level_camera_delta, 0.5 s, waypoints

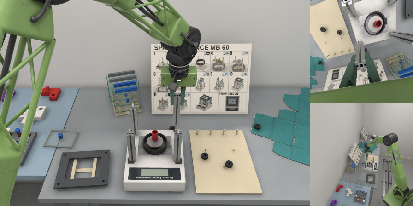R 68 605 728, 0 100 0, -100 0 2, 22. Base. Camera 814, -1 64 77, 100 1 0

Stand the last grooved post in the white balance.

R500552500500500500490
